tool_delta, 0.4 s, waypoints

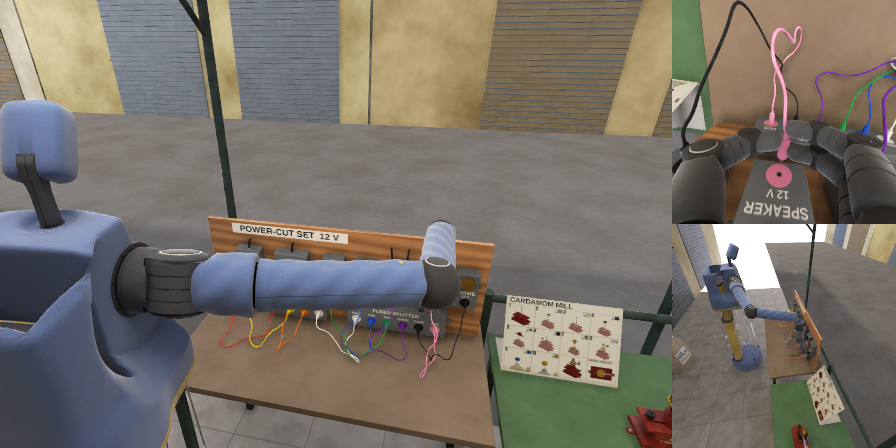R 345 991 1224, 4 99 13, -99 2 15, 4, tips 0 -14 158, 15 11 159, -15 14 160. Base. Camera 1197, -1 46 89, 100 1 0

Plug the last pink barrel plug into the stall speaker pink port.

R491500503500500500496t500506496i500497498m500492496 B500500500
